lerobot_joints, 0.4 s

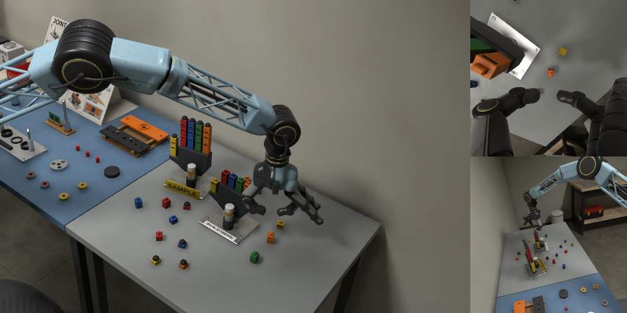R joints 27 54 18 66 -17 60 14, 879 -256 115, 4 -1 -100, 93 -37 4, 28, tips 0 -27 158, 30 122 160, 0 24 160, -30 124 157. Torso joints 449. Base. Camera 399 -1164 1022, 30 76 -58, 94 -32 7
{"j1.pos": 26.8, "j2.pos": 53.9, "j3.pos": 18.0, "j4.pos": 66.3, "j5.pos": -16.5, "j6.pos": 60.0, "j7.pos": 13.9, "grip.pos": 19, "thumb_x.pos": 0.0, "thumb_y.pos": -27.2, "thumb_z.pos": 157.7, "index_x.pos": 30.3, "index_y.pos": 121.9, "index_z.pos": 159.5, "middle_x.pos": 0.0, "middle_y.pos": 24.4, "middle_z.pos": 160.2, "ring_x.pos": -30.3, "ring_y.pos": 124.5, "ring_z.pos": 156.8, "t1.pos": 449.4, "forward.pos": 0.0, "left.pos": 0.0, "turn_left.pos": 0.0}

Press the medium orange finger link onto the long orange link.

{"j1.pos": 24.8, "j2.pos": 58.7, "j3.pos": 15.7, "j4.pos": 65.1, "j5.pos": -16.5, "j6.pos": 55.7, "j7.pos": 17.8, "grip.pos": 18, "thumb_x.pos": 0.0, "thumb_y.pos": -27.5, "thumb_z.pos": 157.9, "index_x.pos": 30.3, "index_y.pos": 125.5, "index_z.pos": 156.0, "middle_x.pos": 0.0, "middle_y.pos": 24.7, "middle_z.pos": 160.3, "ring_x.pos": -30.3, "ring_y.pos": 124.5, "ring_z.pos": 156.8, "t1.pos": 449.6, "forward.pos": 0.0, "left.pos": 0.0, "turn_left.pos": 0.0}
